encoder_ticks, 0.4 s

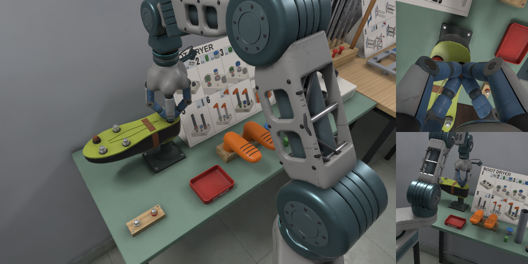R joints 50 -50 30 84 0 66 -150, 605 -120 195, -1 0 -100, -88 48 1, 6, tips 0 -13 157, 11 0 157, 0 12 156, -14 0 157. Torso joints 583. Base. Camera 123 151 677, 56 -43 -71, -59 -81 2
2612,1473,2392,3006,2049,2799,337,6,0,-13,157,11,0,157,0,12,156,-14,0,157,583,0,0,2048

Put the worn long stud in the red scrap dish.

2612,1475,2385,3004,2045,2803,341,0,0,-4,152,-3,0,149,0,-1,149,1,0,149,584,0,0,2048
